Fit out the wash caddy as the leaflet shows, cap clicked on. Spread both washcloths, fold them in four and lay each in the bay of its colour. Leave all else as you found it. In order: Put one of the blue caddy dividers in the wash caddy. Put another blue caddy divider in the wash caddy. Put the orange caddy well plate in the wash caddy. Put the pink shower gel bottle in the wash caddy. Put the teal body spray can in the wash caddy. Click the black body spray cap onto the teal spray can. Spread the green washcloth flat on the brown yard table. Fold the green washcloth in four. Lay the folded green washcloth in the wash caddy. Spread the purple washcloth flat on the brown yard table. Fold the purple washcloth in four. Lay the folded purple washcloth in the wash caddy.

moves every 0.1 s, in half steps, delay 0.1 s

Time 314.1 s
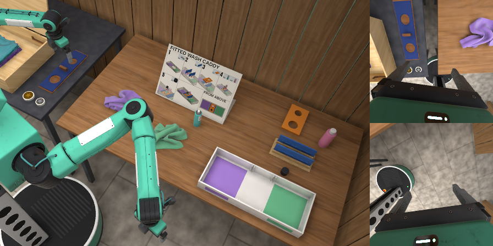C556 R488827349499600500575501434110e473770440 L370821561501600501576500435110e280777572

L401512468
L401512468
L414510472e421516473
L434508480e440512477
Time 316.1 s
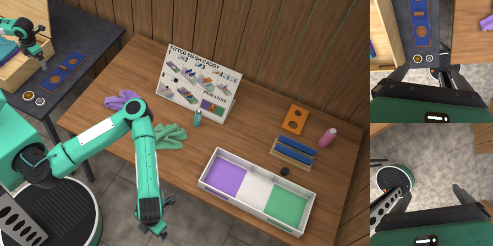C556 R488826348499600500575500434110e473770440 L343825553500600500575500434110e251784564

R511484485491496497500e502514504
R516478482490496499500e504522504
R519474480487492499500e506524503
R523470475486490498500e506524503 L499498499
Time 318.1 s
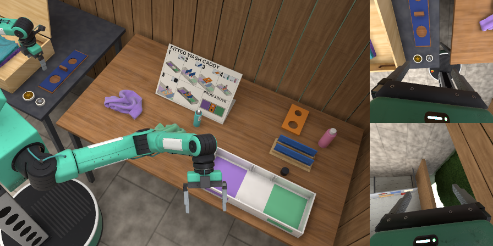C556 R536776351508556417600494505110e480810434 L343825553500600500575500434110e251784564

R577476593449474526500e498562473
R571478599447476522500e495558473
R564474601448476515500e498546473
R556462604448474506500e499536475
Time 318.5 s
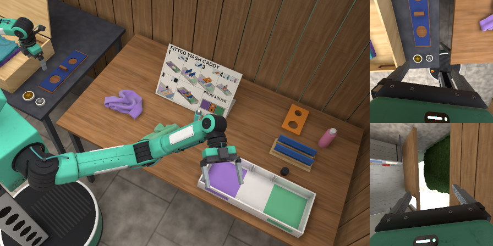C556 R553770371516524404596518521110e479823428 L343825553500600500575500434110e251784564

R546446603452474496500e501522476
R536432608453472486500e505512474
R527424609454472479500e506506476
R517420608451474473500e510500469
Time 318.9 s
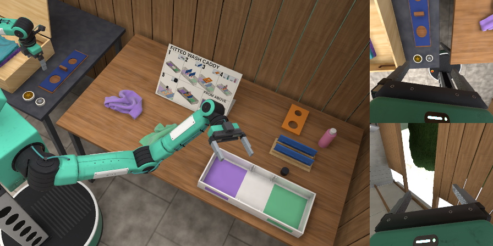C556 R562759394534488407592524531110e479828423 L343825553500600500575500434110e251784564

R506424596447482469500e514498453
R498434572435492467500e517502426
R494448541422504469500e519506403
R494458524413512473500e516506383
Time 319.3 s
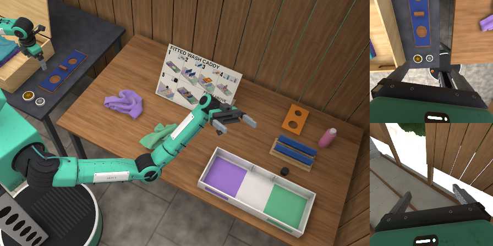C556 R564746413535445424593519530110e482829413 L342825553500600500575500434110e251784564

R497466524405518482500e508504374
R499478540398524495500e501500373
R504496561388530505500e491500372
R508520579384538513500e486492375
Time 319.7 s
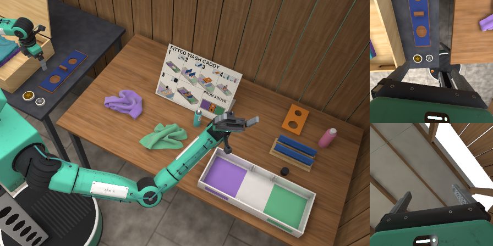C556 R565741421523406476597523501110e484830388 L343824553500600500575500434110e251784564

R514546584386542514500e483482383
R516572583387546513500e481474392
R520600573386550508500e476466396
R522618553387550504500e477454405
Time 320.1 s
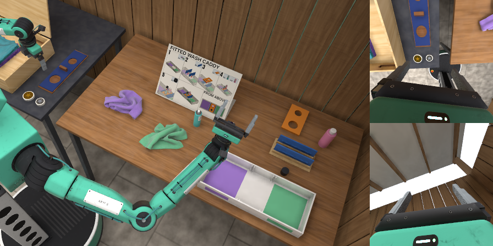C556 R569756440538422549585509448110e479826358 L343824553500600500575500434110e251784564

R522634532384552499500e475442409
R523642505382552494500e474438419
R522648477381552490500
R521640448383552487500
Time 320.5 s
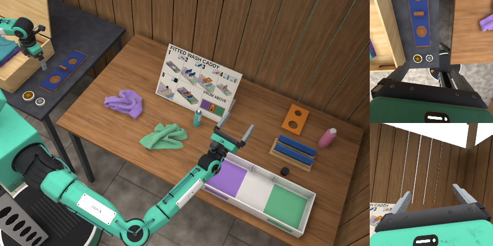C556 R575782443559468574563462432110e474818344 L343824552500600500575500434110e251784564

R516628422382550483500
R509604402389546481500
R503574391395546481500
R499542392409546483500
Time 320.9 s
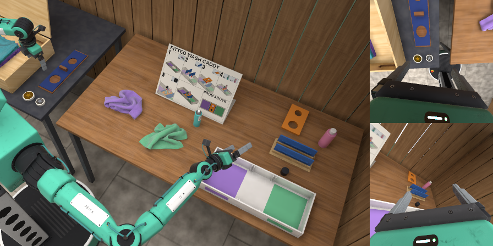C556 R579807427583514554535412469110e469800332 L343824552500600500575500434110e251784564

R495510403433546490500
R495484435480548504500
R495470485537544518500
R494470536576532530500
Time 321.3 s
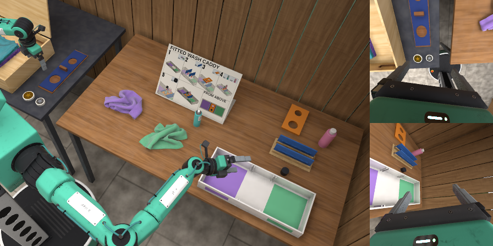C556 R579808410595525517527404490110e466792329 L343824552500600500575500434110e251784564

R491470571589518534500
R485464593592508536500
R477452604589502536500
R467442612585496538500
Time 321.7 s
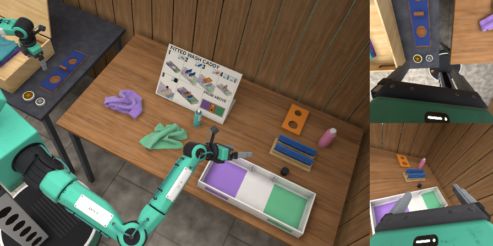C556 R577802424590536525543439434110e473812340 L343825553500600500575500434110e251784564

R458432622582492541500e537562613
R452424625575488543500e535542620
R449420622565484542500
R448420615557484542500
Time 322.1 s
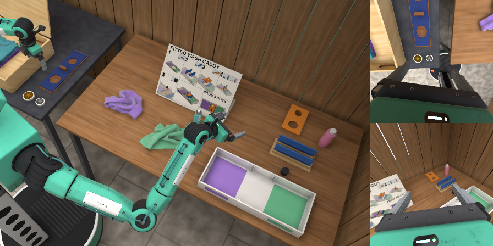C556 R568787453573539556559506419110e482825368 L343824553500600500575500434110e251784564

R453430601545486539500e523484595
R462442591534490540500e521462577
R477460572523498537500e518452555
R491474557514504538500e516442542
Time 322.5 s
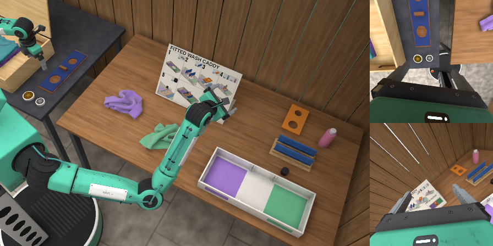C556 R561776471558541570558540429110e486822382 L343824553500600500575500434110e251784564

R504484539508510535500e514438532
R514490524504514534500e509438519
R519494509503520532500e506440511
R523494496501522531500e505440510
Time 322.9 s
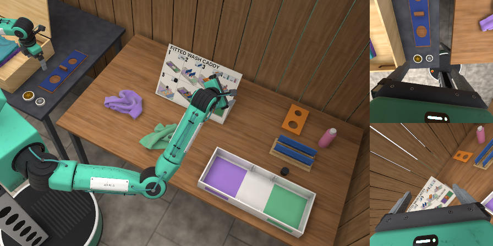C556 R563773479552551569539557428110e489809389 L343825553500600500575500434110e251784564

R524496489500524530500e503440508
R523500484500526530500e500442506 Le504498501
R522506477498526528500e500446506
R517516470493526529500e497448503
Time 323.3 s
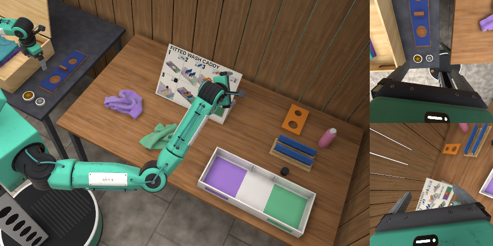C556 R568774477551562559511564424110e489796390 L343825553500600500575500434110e251784564

R510524466490524529500e497452503
R506532462487522529500e496462504
R501540460485520527500e497468506
R496544461483518528500e496474507
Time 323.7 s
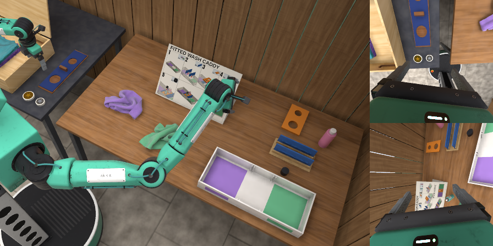C556 R571780470545576546486557419110e489787389 L343825553500600500575500434110e251784564

R491544456483516528500e497474506
R487544455483514528500e497476506
R486540454481514526500e496478507
R484534455482514525500e498482511
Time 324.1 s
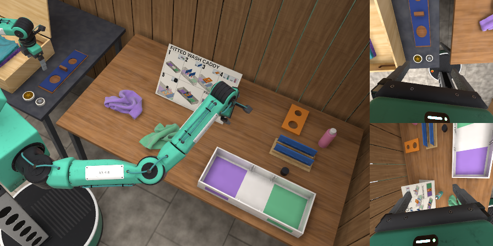C556 R569790461533589531466542416110e488782389 L343825553500600500575500434110e251784564

R484530455484514523500e497482509
R484526455484512520500e497482509
R484520455485512519500e499484510
R484514458486512517500e497486509
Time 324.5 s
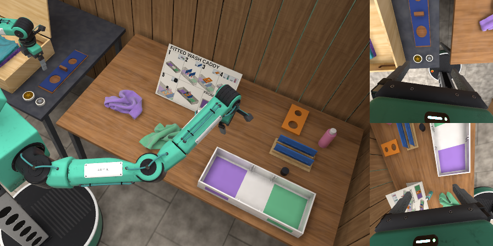C556 R566797452520596517452525416110e488778389 L343825553500600500575500434110e251784564

R484510461488512516500e497486509
R487508464489512515500e498488511
R487508466491510513500e497490509
R488504469490508510500e499490507
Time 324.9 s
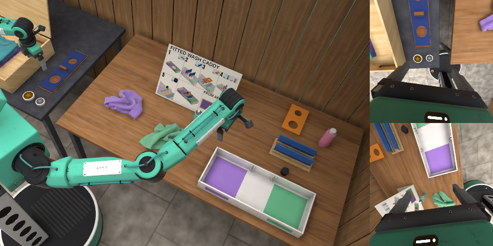C556 R564799444509599508443512419110e487775389 L343825553500600500575500434110e251784564

R489502471492508509500e499492507
R491500475493508507500e499492507
R491500481496506507500e500494508
R491500483496506507500e499496510
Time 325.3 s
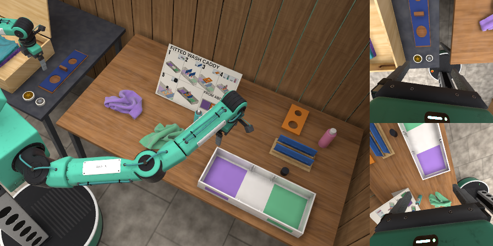C556 R562800439503600502438504422110e487774388 L343824553500600500575500434110e251784564

R492500488496504504500e499496510
R494498492497502503500
hold
hold
